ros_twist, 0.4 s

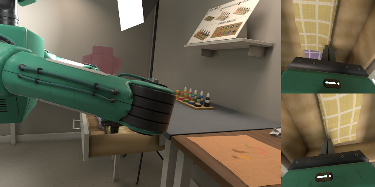R 441 -64 708, 0 0 -100, 100 0 0, 2. L 440 129 707, 0 0 -100, -100 1 0, 2. Base. Camera 280 -768 1040, 35 92 -17, 94 -34 8

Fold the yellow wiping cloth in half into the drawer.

right_twist: {linear: {x: -0.039, y: 0.001, z: -0.031}, angular: {x: 0.00, y: 0.00, z: 0.00}}
right_gripper: {position: 0.000}
left_twist: {linear: {x: -0.040, y: 0.000, z: -0.028}, angular: {x: 0.00, y: 0.00, z: 0.00}}
left_gripper: {position: 0.000}
cmd_vel: {linear: {x: 0.000, y: 0.000}, angular: {z: 0.000}}
